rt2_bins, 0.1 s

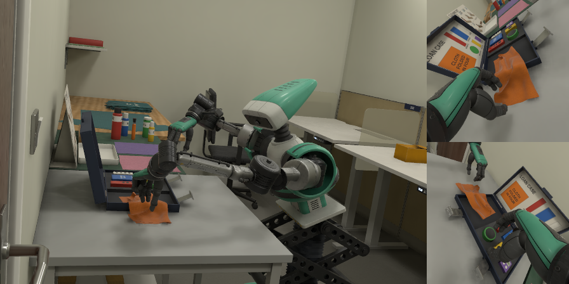R 557 -7 154, 11 9 -99, 81 57 14, 44, tips 15 17 124, 24 76 126, 6 77 126, -10 40 66, -21 39 60. L 703 333 68, 3 -13 -99, -25 96 -14, 41, tips 15 -19 125, 24 -75 126, 6 -75 125, -10 -40 66, -22 -39 60. Base. Camera 917 1696 541, -27 -94 -19, -96 25 12

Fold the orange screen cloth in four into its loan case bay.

0 128 128 128 128 128 128 138 128 128 128 128 128 128 128 128 128 128 128 128 128 128 128 126 127 121 127 128 128 145 128 128 128 128 128 128 128 128 128 128 128 128 128 128 128 128 128 128
